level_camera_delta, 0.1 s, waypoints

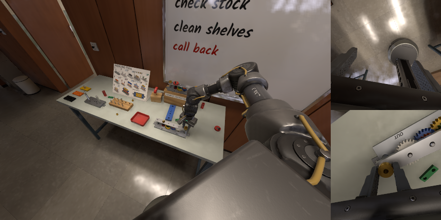R 151 666 466, 0 100 0, -79 0 62, 29. L -574 273 86, 0 100 0, 88 0 47, 110. Base. Head -28 46. Camera 747, 0 72 70, 100 0 0

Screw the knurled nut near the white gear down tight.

R500500500500597500490 L500500500 B500500500 E503501
